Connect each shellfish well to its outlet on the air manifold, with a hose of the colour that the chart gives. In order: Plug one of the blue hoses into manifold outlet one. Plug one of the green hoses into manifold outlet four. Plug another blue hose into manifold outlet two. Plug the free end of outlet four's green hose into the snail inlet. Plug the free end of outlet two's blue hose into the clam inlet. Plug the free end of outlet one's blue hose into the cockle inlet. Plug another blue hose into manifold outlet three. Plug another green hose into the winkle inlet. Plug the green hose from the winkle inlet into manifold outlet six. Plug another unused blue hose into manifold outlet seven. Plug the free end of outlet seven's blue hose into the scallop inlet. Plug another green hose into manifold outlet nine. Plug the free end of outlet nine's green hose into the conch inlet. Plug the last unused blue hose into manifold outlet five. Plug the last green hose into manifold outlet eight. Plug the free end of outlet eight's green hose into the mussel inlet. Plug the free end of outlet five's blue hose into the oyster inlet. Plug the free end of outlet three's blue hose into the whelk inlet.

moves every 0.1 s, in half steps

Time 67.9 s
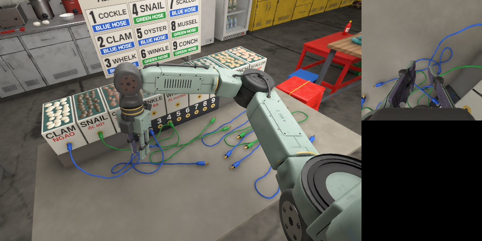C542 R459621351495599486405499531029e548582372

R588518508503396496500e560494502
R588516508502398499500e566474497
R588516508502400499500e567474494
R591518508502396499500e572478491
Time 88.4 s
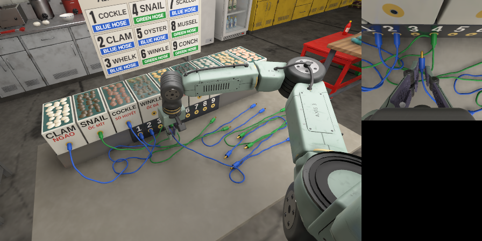C542 R480637384490598519589500546014e577574369

R466524518
R483512511
hold
R501500502
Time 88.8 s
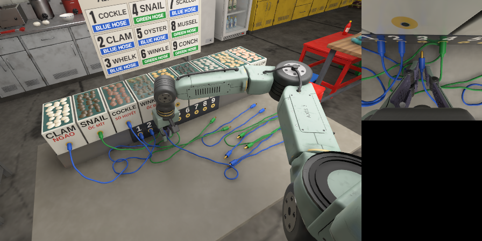C542 R476640386490598519588500547014e572577371

hold
R499500503
R495500512
R490500524
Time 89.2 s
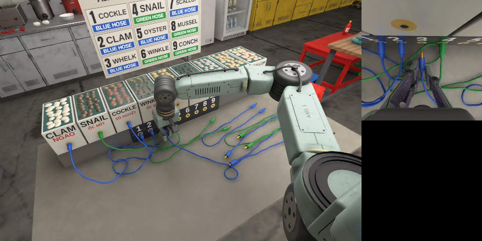C542 R475640387490598519588500547014e572577371

R487500527e483496502
R487500523502498499500
R489498522
R486498525
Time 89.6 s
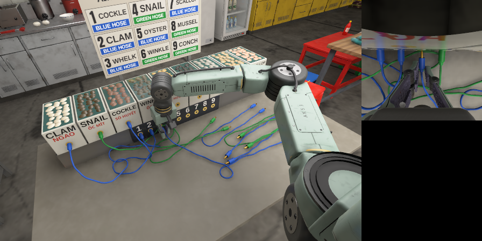C542 R474640391491598518588499547014e569577371

R485500528
R490502519
R492500518
hold
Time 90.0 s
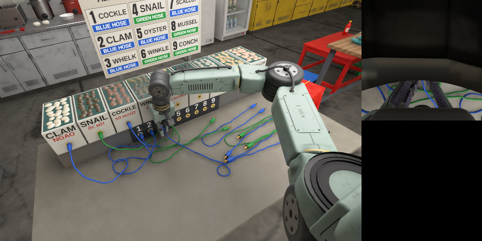C542 R472640394491598517588499548014e567577372

hold
hold
R492500518
R491500521
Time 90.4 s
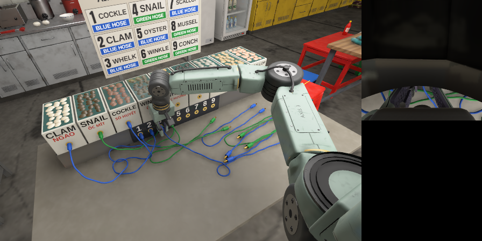C542 R472640394491598517588500548014e567577372

hold
R494500514
hold
hold
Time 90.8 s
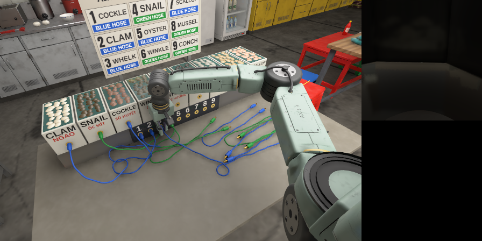C542 R471640395491598518588500548014e566578372

R498500505
R502500499
R504500498
hold
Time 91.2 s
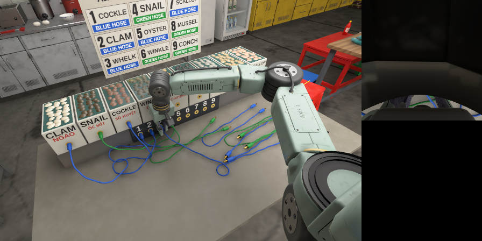C542 R471640395490598519588500548014e567578372

hold
R502500499500502500515
hold
hold
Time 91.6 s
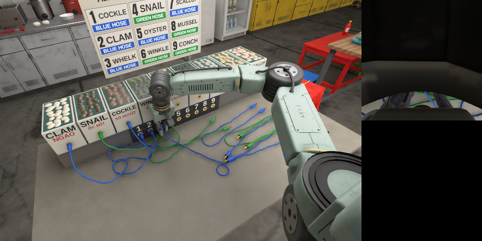C542 R472640395490598519588500547017e568578372

hold
hold
hold
R503492494
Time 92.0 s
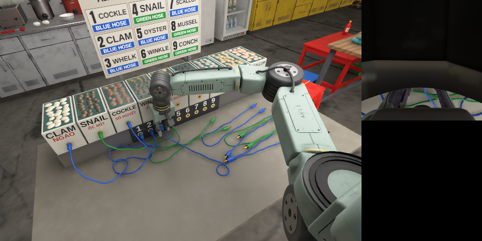C542 R472640395490598520588500547029e568578372

R510478481
R530464475499508498500e527472490
R556454477497522499500e543462484
R582458497495542498500e559466480
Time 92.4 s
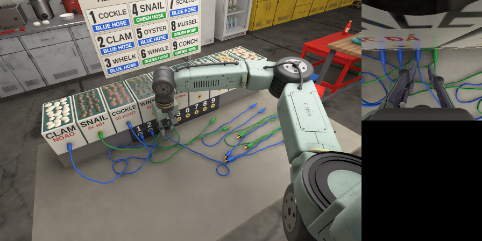C542 R478634391491598520591500541029e573573370

R602474525493560499500e566478479
R609490546493568499500e565488477
R613498555493572499500e560492477
R612500558491574500500e556496477
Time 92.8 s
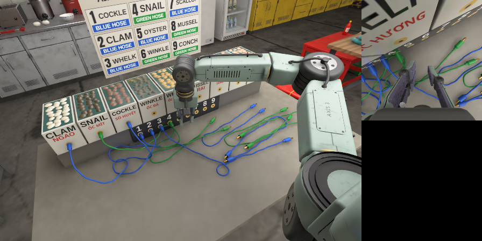C542 R500630398500599517600501496029e587569365

R610502557491574500500e550498478
R601506553494568501500e544502481
R588514546496558500500e536506483
R561524533496540502500e525510491
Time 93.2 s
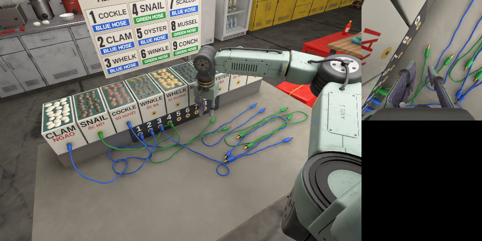C542 R521631409506599510586500449029e597570361

R535532520498524501500
R513526507
R503514501
hold
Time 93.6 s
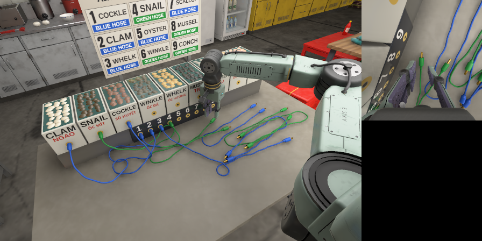C542 R525636412506599509580500440029e599572360

hold
R500500500
R500502500
R497516499500504500500
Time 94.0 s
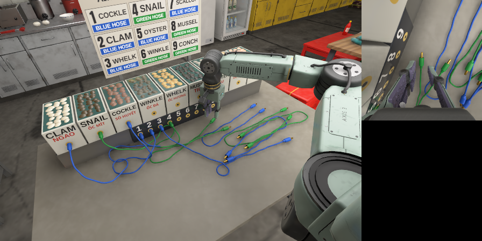C542 R525637412506599509580500440029e599572360

R497532499500508500500
R497540499
R497540499499504498500
R497534499
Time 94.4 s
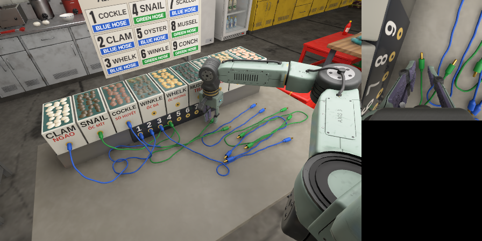C542 R525645412507599508578499437029e598576361

R499528498500502500500
R500518500
R500506500
R500506500500500500471
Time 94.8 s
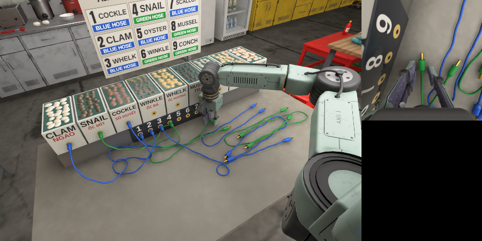C542 R524647412507599508577500437029e598578362

hold
hold
hold
R504504498
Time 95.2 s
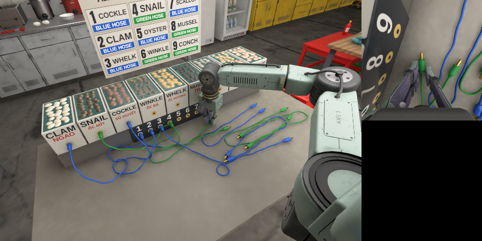C542 R524647412506599508577501436014e598578362

hold
hold
hold
R503496501e497488499
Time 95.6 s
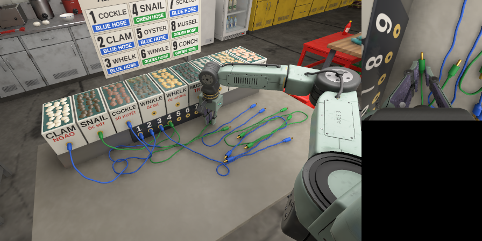C542 R524647412506599508577501436014e599578362

R503482501
R500464500
R499450498
R500450500
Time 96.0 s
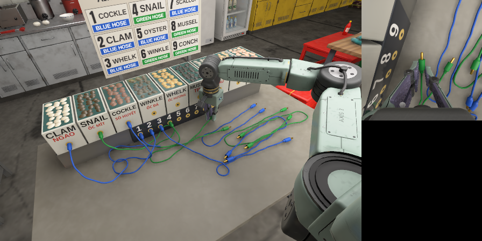C542 R524640412507599508577500437013e598575361

R501460502
R500476500
hold
hold
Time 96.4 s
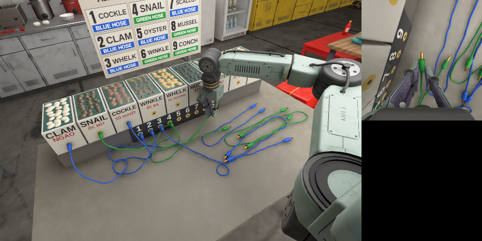C542 R524635412507599508577500437013e598572361

hold
R497482499500498500500e497486499
R492464493500492500500e494476497
R469456476498478501500e488476499
R445458457498462501500
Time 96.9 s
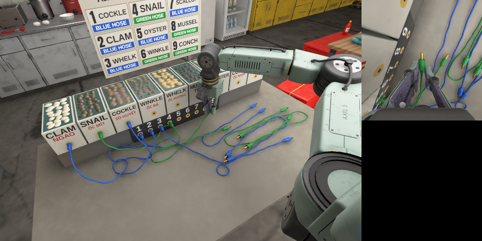C542 R522629410506599508582500442013e597569360

R423464441498446501500
R411472432498438501500e461492516
R409478431496436500500e454494520
R407478427496434500500e446496522
